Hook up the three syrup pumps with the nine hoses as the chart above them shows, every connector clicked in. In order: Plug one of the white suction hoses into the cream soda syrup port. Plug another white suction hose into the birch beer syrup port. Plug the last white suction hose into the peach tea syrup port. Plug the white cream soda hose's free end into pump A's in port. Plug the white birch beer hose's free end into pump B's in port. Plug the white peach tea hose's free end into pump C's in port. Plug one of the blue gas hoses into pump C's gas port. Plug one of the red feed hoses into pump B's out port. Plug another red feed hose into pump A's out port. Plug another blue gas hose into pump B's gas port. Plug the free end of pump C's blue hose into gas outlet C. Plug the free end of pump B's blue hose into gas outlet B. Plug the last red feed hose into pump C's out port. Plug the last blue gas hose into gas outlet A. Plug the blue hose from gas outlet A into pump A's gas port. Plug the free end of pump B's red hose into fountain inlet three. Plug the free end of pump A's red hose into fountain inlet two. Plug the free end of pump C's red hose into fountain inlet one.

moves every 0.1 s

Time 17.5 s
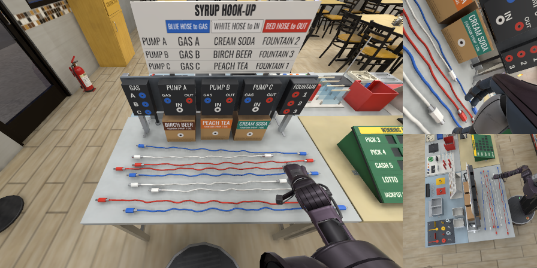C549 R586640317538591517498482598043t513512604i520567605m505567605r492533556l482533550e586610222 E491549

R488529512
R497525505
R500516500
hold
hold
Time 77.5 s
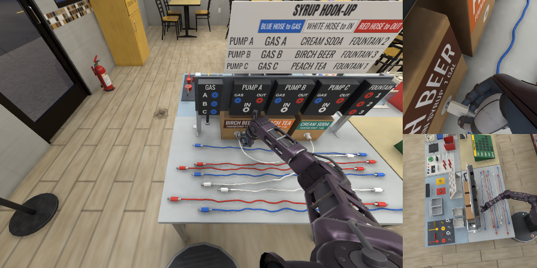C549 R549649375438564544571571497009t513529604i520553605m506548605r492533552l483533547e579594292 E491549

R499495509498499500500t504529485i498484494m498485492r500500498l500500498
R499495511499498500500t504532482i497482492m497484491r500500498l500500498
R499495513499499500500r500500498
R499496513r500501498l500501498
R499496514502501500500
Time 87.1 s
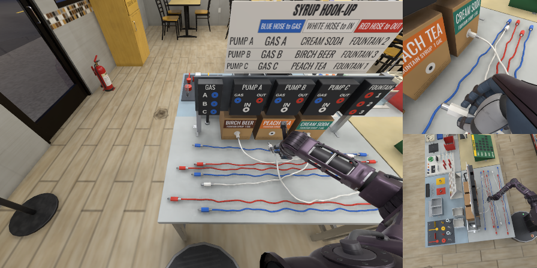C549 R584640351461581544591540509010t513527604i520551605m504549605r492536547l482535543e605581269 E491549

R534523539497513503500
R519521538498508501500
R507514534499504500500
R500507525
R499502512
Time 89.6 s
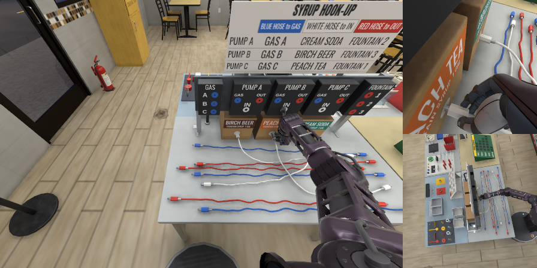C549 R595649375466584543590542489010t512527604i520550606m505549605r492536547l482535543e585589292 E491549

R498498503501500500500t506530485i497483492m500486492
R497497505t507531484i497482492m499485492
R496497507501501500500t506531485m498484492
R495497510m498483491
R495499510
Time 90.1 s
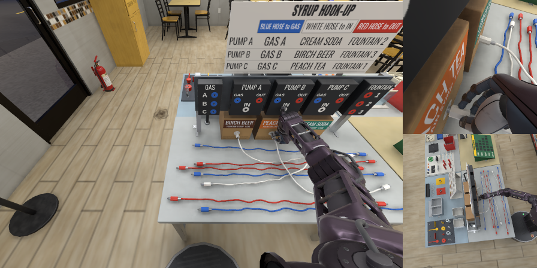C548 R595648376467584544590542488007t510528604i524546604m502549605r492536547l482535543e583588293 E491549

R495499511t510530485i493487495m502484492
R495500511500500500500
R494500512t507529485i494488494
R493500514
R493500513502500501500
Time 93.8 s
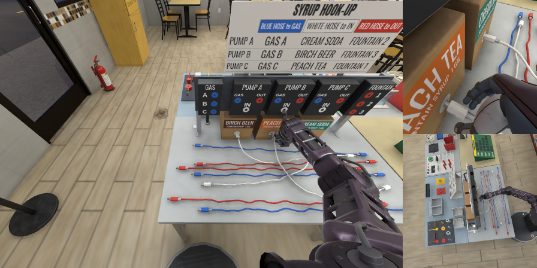C549 R594649373463581546590543499028t513519604i520559605m506560605r492534556l482533550e588590287 E491549

hold
R499499499
R499499498
hold
R499499498
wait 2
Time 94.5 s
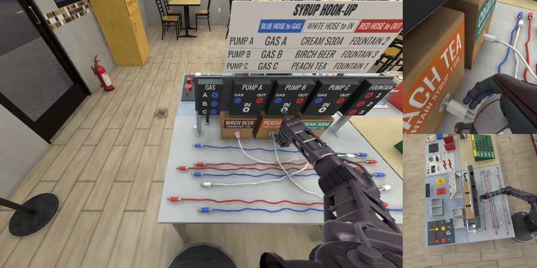C549 R594649373463581546590543499028t513519604i520559605m506560605r492534556l482533550e589590286 E491549

hold
R498500499504502500500t500504500i500496500m500495500
R496501498508503500500
R496501498507503500500t500504500i500496500m500495500
Rt500504500i500499500m500495500
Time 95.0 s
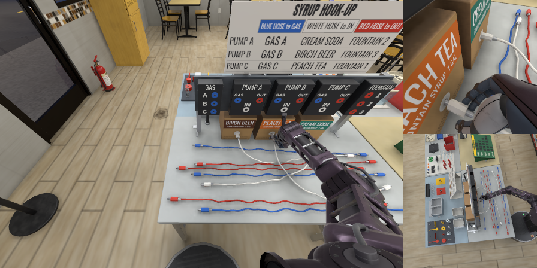C549 R593650373464577553590543499020t513523604i520556605m506554605r492534556l482533550e590591284 E491549

Ri500501500m500495500
R499500499t500503500m500494500
Rt500504500m500494500
Rm500500499
Rt499504500i500499500
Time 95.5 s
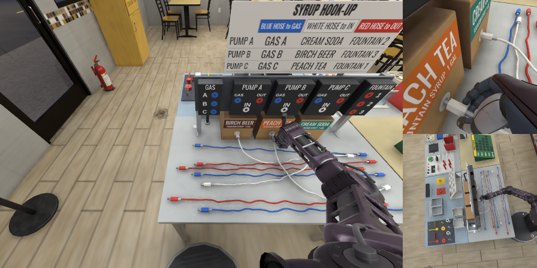C549 R593650373464577553590543499014t513527605i520557605m506550606r492534556l482533550e590592283 E491549

Rt500502499i500498499m499496498
Rt500506498i499496499m499492498r500500498l500500498
R500498499498498500500t501510496i499494498m499490496
R500496498494496500500t502518493i499491498m499489495r500500497
R501496499493495500500t503524489i499488497m499488494l501500498
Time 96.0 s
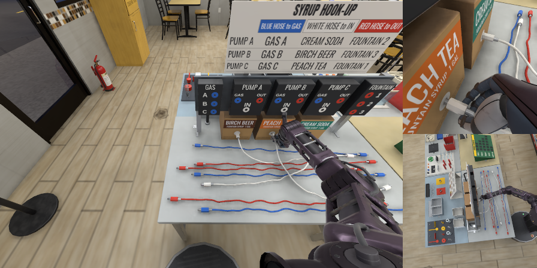C549 R593649373463579548590543500006t512531603i520555605m504544604r492534553l482533548e590591284 E491549

R500497503m500489495r500500498
R498497507498499500500t504518492i498486495m501493497r500500498l501500498
R497496508498500500500t505519491i497484494m501491495r500500498l500500498
R497496510498499500500t506524487i497483494m499488493r500500498
R497496512498499500500t507528484i497482493m499487492r500500498l500500498
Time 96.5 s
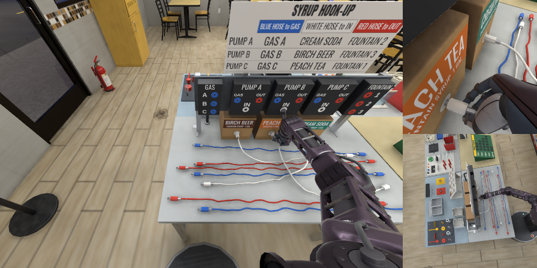C548 R594649375462582542590543499000t509536602i519555605m504541603r492534550l482533545e587590289 E491549

R497496513498499500500t508527484r500500498l500501498
R496496514t508528484i498481493m499486491r500501498
R496497514503500500500
R496498513505502500500l500501499
R495498512507502500500i498481493m498484490r499501499
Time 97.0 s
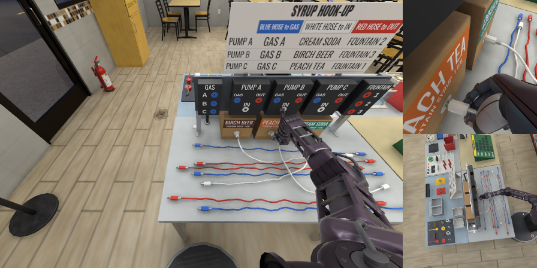C548 R594649376462583542590542497000t507536601i519554605m505542604r492534548l482534543e585589293 E491549

R494499513508502500500
R494499513507501501500
R494499514504501501500
R495498511502499500500
R496497506500497500500
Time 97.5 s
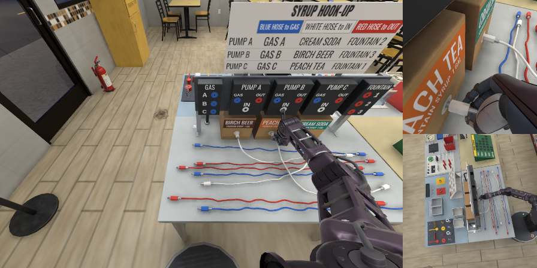C548 R594650376464581547591542497000t506537601i520554605m505543605r491535547l482535543e586591291 E491549

R497497503499496501500
R497498502
R497499502
hold
R498498503
Rt509528484i496480493r500501499l500501500
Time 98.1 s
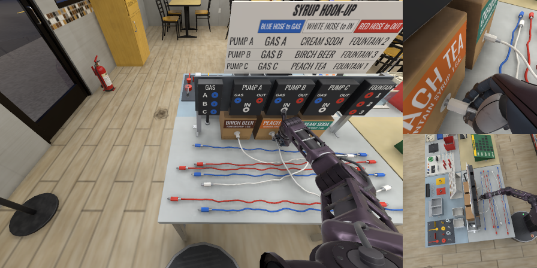C549 R594650374462581545590543499000t508537601i521554605m505542605r491535547l482535543e587590288 E491549

hold
Rt509528483i497480492m498483489
Rt507522489i499484495m498487492
Rt502508497i500495498m500495497
Rt500499500i500501500m500501500
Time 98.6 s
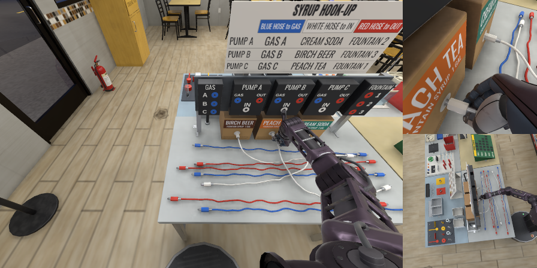C549 R594650374462581545590543499000t508536602i519555606m506543605r491536547l481536543e587590288 E491549

Rt500497500i499503500m500503500
Rt500495500i500505500m500505500
Rt503485502i500511500m500516500r500500503l500499501
Rt505483502i501509499m500519499r500499503l500499503
Rt504489502i501502500m500518500r500498506l501498505
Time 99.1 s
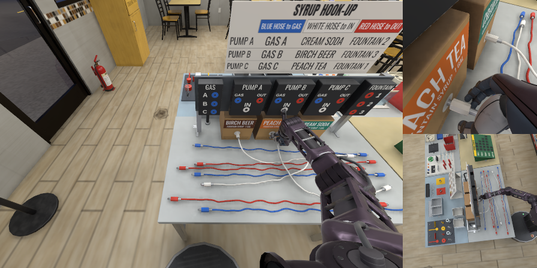C549 R594649375462581545590543499025t510523603i519565606m506557605r491535549l481535544e587590288 E491549

Ri500494500r500499504l500499503
Ri500494500m500499500r500500503l501498503
Rm500496501r500500502l501499502
Rt501501500m500495501l501499502
Rr500500502
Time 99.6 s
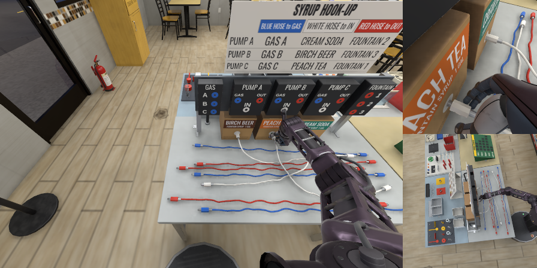C549 R594649375462580545590543499029t512519604i520560605m506561605r491534554l482532549e587590288 E491549

R500499496l500500501
R500499494r500500501
R500500494
hold
R499499499
hold
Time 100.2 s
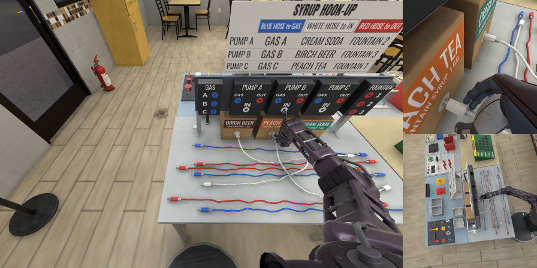C549 R594649373462580545590543499028t513519604i520560605m505559606r491534555l482532550e589590286 E491549

hold
R499500500502501499500t500504500i500495500m500494500
R498501500504502499500
Rt500504500i500495500m500494500
R499499499t500504500i500495500m500494500
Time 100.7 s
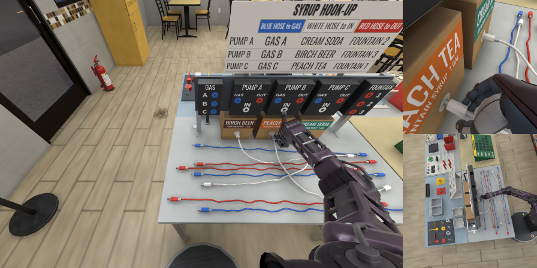C549 R594650373463579549590543499019t513523604i520556605m505554606r491534555l482532550e589591285 E491549

Ri500501500m500494500
R499499500t500504500i500501499m500494499
Rt500504500m500494499
Rt499500500i500499500m500498499
Rt501507498i500496500m499496498r500500499
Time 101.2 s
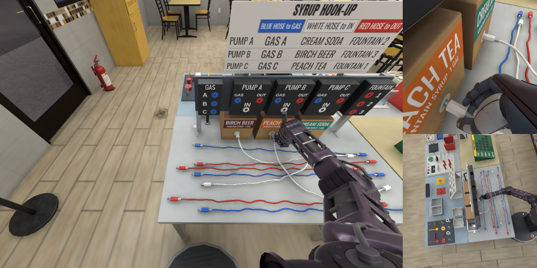C549 R594650374463579549590543499013t513526605i520556605m506548606r491534555l482532550e589591285 E491549

Rt501514495i499493498m499493496r500500497l501501498
Rt502518494i499492498m499491496
R500499499498498500500t503525489i498488496m499486493l501500498
R501497498495494500500t505532483i498484494m499482490r500500498l500500498
R501497499494493500500t506533482m500483489r500500498l500500498
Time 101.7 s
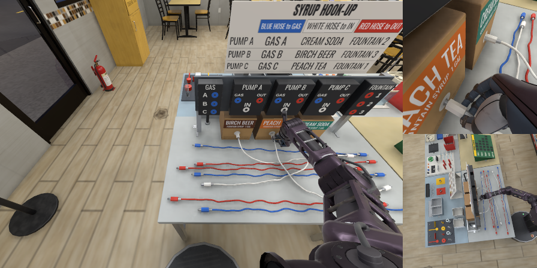C549 R594649373461581544590543502005t511531603i520552605m504546605r492534552l482533547e589590286 E491549

R501497503t506531483i497483493m500483490r500500498l500500498
R499498506498499500500t506531483r500500498l500500498
R497497507498500500500i497482493m500482489r500500498
R497497509498499500500r500501498l500501498
R497497511498499500500
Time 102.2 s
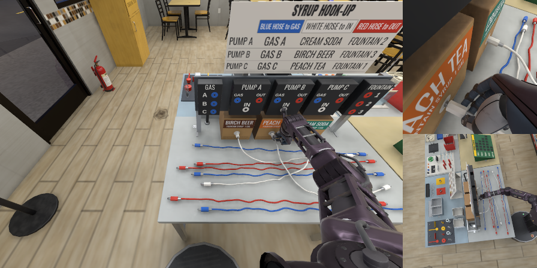C548 R595649375460583538590543502004t509532603i521552605m504546606r492535549l482534544e586589291 E491549

R496497512498499500500t508532482m499481488r500501498
R495497513
R495498513502500500500
R494499513506501501500
R493499513507502501500
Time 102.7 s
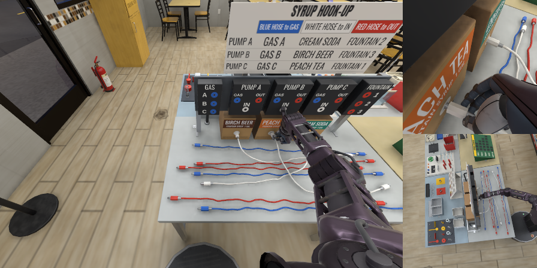C548 R595649377460583539590543500004t507532602i521551605m505547606r492535547l482534543e583588294 E491549

R493500513508502500500
R492499514507502500500
hold
R492498512502499501500
R494498507500497501500
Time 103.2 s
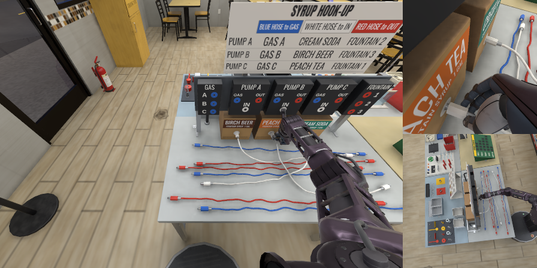C548 R595649376462582542591542499004t506532602i521551605m505547606r492535547l482534543e584590292 E491549

R495498504499496501500
R496499502
R496499502
hold
hold
Rt506525488i497487495m498485492r500501500l500501500
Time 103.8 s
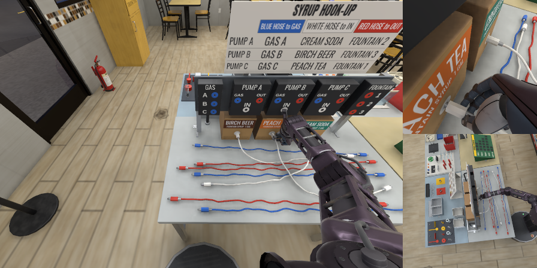C549 R595649374461582541590543501004t508532603i521551605m506547606r492535547l482534543e586589290 E491549

Rt502509497i499495499m499495498
Rt500499500i500501500m500501500r500499500l500499500
Rt500497500i500503500m500503500r500499500l500499500
Rt500495500i500505500m500505499
Rt503483501i501517500m500520498r500500502l501499503
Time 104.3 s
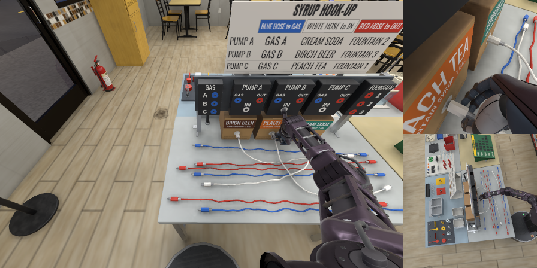C549 R594649375460582541590543502014t508527603i521556605m506551606r492535548l482534543e586589289 E491549

Rt505479501i500520500m500524498r500499505
Rt504486501i499510500m499520498r500499504l501500505
Rt502495500i498499500m499504500l500500503
Rm500496501r500500502l500500502
Rt501501500l500500502
